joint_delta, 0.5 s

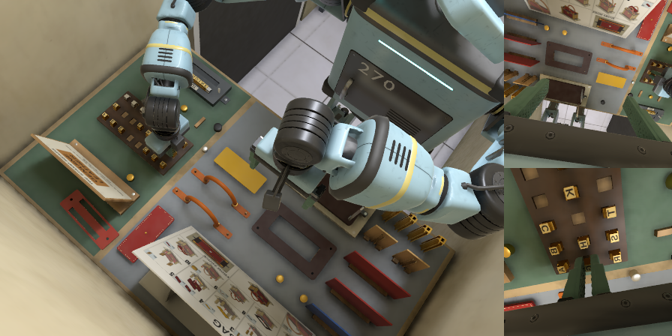R joints 71 60 -80 93 74 -74 125, 445 -383 40, 1 1 -100, -100 2 -1, 10. L joints 117 -2 -81 65 -78 104 -110, 459 -60 398, 0 0 -100, 0 -100 0, 110. Torso joints 505. Base. Camera 729 6 1115, -33 -16 -93, -62 78 9

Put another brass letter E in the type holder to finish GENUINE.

R482619516607527494487490 L500500500500500500500500 B500500500
